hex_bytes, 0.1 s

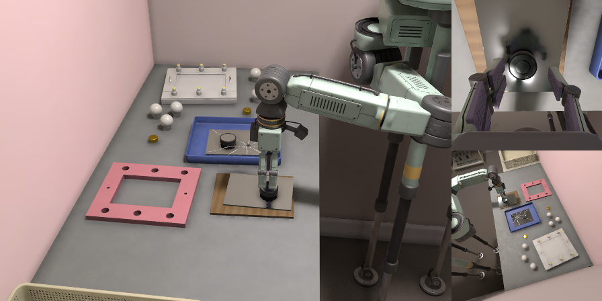R 93 796 1050, -1 100 1, 15 -1 99, 59. Base. Camera 860, -1 57 82, 100 2 0

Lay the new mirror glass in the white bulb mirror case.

7FD7FA803800800800817800800800
